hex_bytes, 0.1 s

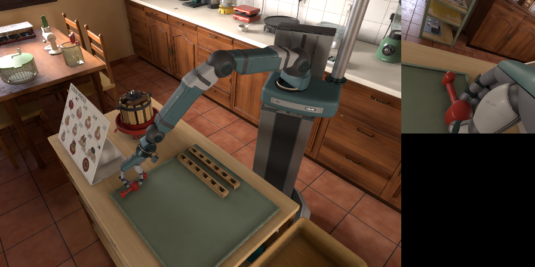R -290 857 744, 3 98 -21, -99 0 -13, 29, tips 15 24 125, 22 69 126, 4 67 126. Base. Camera 1715, -1 63 78, 100 2 0

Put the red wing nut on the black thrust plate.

800800800800800800D5680B8AA7E87F57997E97FF80C7F8800800800
